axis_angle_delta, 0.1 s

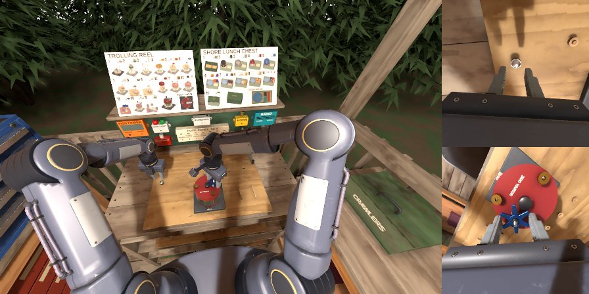R 416 -28 154, 0 0 -100, 78 63 0, 47. L 531 250 75, 0 0 -100, -17 -99 0, 32. Base. Camera 55 -10 723, 71 -10 -70, -14 -99 0

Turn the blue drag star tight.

right position: 0.0 0.0 0.0; rotation: -0.05 0.01 -1.00 6.0; gripper: 4.1
left position: 0.0 0.0 0.0
base: 0.0 0.0 0.0
